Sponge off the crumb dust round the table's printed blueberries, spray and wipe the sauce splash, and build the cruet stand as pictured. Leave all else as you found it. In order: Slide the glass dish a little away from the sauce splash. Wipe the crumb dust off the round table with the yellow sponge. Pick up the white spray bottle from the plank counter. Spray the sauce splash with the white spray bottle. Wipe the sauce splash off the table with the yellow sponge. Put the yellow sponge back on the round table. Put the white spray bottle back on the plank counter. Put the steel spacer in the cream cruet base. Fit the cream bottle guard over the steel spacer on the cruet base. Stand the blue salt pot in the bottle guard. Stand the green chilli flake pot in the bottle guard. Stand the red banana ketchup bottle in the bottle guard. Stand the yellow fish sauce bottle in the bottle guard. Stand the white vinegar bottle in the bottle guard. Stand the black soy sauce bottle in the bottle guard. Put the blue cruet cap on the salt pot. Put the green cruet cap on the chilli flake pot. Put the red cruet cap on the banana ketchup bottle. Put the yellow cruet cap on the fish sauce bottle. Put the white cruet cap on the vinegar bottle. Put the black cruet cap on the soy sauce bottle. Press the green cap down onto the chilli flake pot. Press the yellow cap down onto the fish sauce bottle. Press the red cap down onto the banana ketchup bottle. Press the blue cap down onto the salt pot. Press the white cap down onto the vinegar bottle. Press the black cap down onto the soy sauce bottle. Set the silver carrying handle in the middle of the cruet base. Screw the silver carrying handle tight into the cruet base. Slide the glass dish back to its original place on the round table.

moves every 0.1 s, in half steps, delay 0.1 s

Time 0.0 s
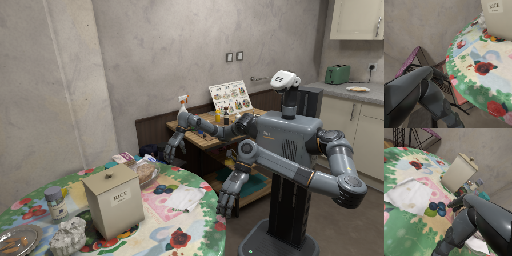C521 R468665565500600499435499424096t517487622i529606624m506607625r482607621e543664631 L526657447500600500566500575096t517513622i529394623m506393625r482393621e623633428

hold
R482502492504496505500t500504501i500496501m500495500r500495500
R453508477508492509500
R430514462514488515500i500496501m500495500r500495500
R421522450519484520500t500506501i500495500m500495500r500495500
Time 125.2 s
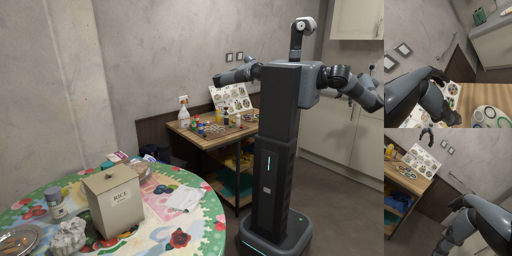C521 R782635696490595529468469589096t517487622i529606623m506607625r482607621e749608587 L637606782507599509466511407077t517500624i528407624m506407624r483406621e554586702

L496498495 B556497453
R498498499 B551497457
B546497462
B540498467
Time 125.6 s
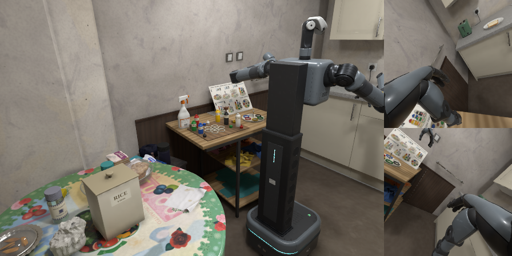C521 R811635688494595531481469593096t517487622i529606623m506607625r482607621e763608585 L679606794509599508453511413077t517500624i528407624m506407624r483406621e586586727

B534498474
R495496497 L493496496 B529499479
R496496500 B523499484
R496498502 B517499490
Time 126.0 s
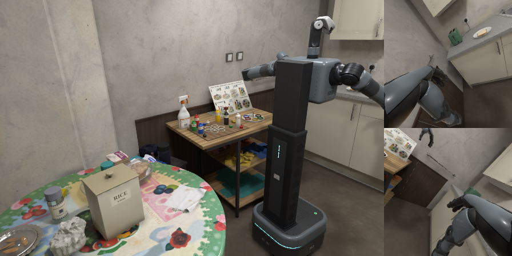C521 R826634682496595531488469594096t517487622i529606623m506607625r482607621e770608584 L702606798509599507446511416077t517500624i528407624m506407624r483406621e605586739

B511499494
L496498500
L494498499 B500499504
B499499510
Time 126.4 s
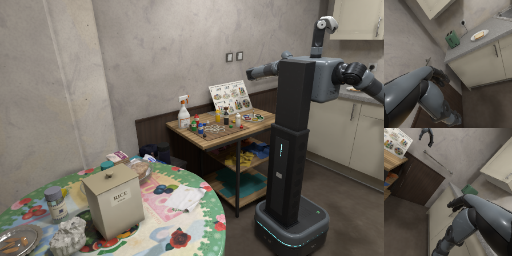C521 R830635683497595531489469594096t517487622i529606623m506607625r482607621e773608585 L707606799509599507445511417077t517500624i528407624m506407624r483406621e608586740

B500499518
B500499527
R502502504 L501502503 B500499535
B500499543
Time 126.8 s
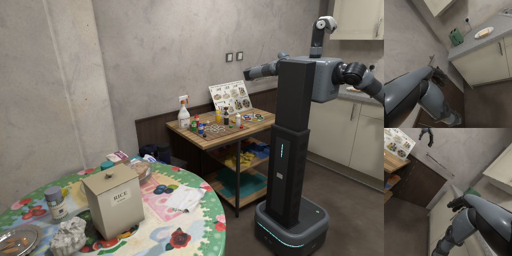C521 R825635695494595531482469593096t517487622i529606623m506607625r482607621e776608593 L693606802509599508452511413077t517500624i528407624m506407624r483406621e600586735

R496496502500498500500 B500499549
B500499557
B501499562
L498500499 B501499568
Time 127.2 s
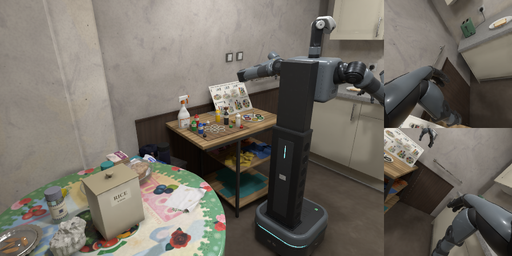C521 R811634720489595530466468589096t517487622i529606623m506607625r482607621e780608611 L664605803507599509467511406077t517500624i528407624m506407624r483406621e584586723

R500502500 B501499573
L497500501500498500500 B501499578
B501499580
R497498501 B500499582
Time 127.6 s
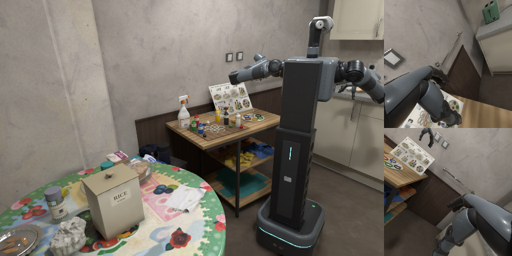C521 R791634747483595527449469580096t517487622i529606623m506607625r482607621e782608637 L631606800505599510487511402077t517500624i528407624m506407624r483406621e565586701

B500499584
B501499584
B501499584
B501499585
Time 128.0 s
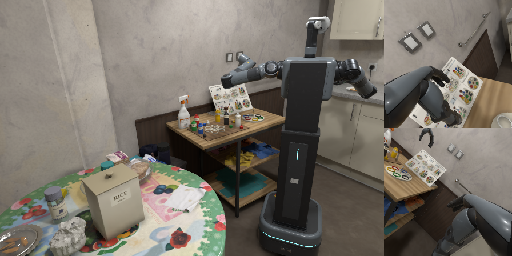C521 R759634773477595522431469565096t517487622i529606623m506607625r482607621e776608665 L590606785503599512511511401077t517500624i528407624m506407624r483406621e551586674

B501499583
B502499579
B501499576
B501498572
